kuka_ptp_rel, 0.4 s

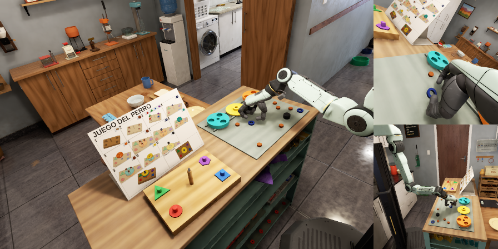R joints 40 7 93 32 -76 -43, 539 -223 933, 4 13 -99, 100 7 5, 21, tips 22 28 128, 22 84 130, 8 53 90, -13 48 80. Torso joints 809. Base. Camera 388 665 1590, 42 -69 -59, -89 -43 -13

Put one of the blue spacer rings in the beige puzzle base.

PTP_REL {A1 -0.16, A2 -0.07, A3 -4.28, A4 0.63, A5 3.75, A6 -2.32}
GRIP(20.9)
SET_thumb({thumb_x 0.0, thumb_y -1.3, thumb_z 0.0})
SET_index({index_x 0.3, index_y -0.1, index_z 1.8})
SET_middle({middle_x -1.0, middle_y 0.0, middle_z -0.1})
SET_ring({ring_x -1.0, ring_y 0.0, ring_z -0.1})
